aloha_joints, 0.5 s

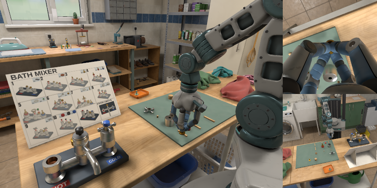R joints 39 -61 -4 141 0 43 -21, 412 -15 79, 0 0 -100, 73 68 0, 2, tips 0 -8 158, 12 0 157, 0 13 158, -10 0 158. Torso joints 571. Base. Camera -80 326 478, 87 -28 -41, -30 -95 2
[0.673, -1.058, -0.067, 2.460, 0.004, 0.748, -0.365, 0.02, 0.000, -0.008, 0.158, 0.012, 0.000, 0.157, 0.000, 0.013, 0.158, -0.010, 0.000, 0.158, 0.571, 0.000, 0.000, 0.000]

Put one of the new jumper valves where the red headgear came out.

[0.679, -1.186, -0.178, 2.312, 0.008, 1.007, -0.370, 0.00, 0.000, 0.002, 0.152, -0.002, 0.001, 0.149, 0.000, -0.004, 0.149, 0.006, 0.001, 0.149, 0.570, 0.000, 0.000, 0.000]
